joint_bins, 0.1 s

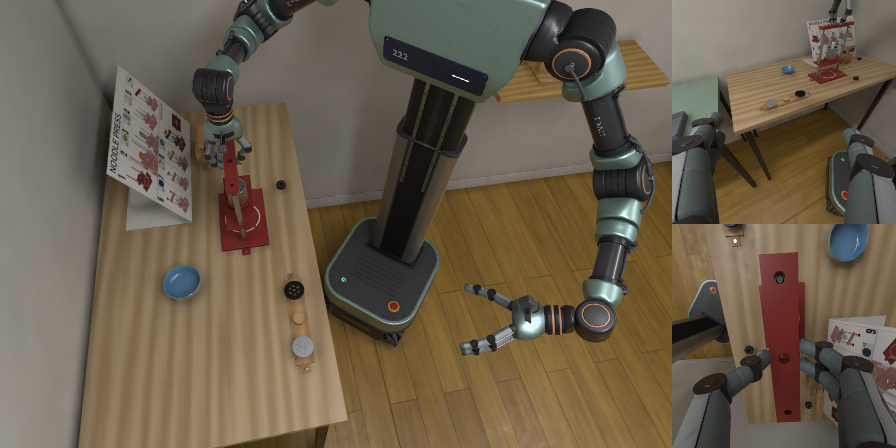R joints -8 51 119 51 -100 72, 375 -386 276, 1 0 -100, 65 -76 1, 27, tips 0 -21 145, 12 22 147, -12 22 146. L joints -6 43 82 111 -73 -13, 445 301 255, 29 -86 -41, -96 -27 -11, 126, tips 0 75 145, 12 -74 147, -12 -74 147. Torso joints 927. Base. Camera 912 181 1152, -49 -23 -84, -49 87 5

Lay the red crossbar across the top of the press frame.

128 127 127 127 128 127 24 128 128 128 128 127 128 128 127 127 128 128 128 128 128 128 255 128 128 128 128 128 128 128 128 128 128 128 128 128
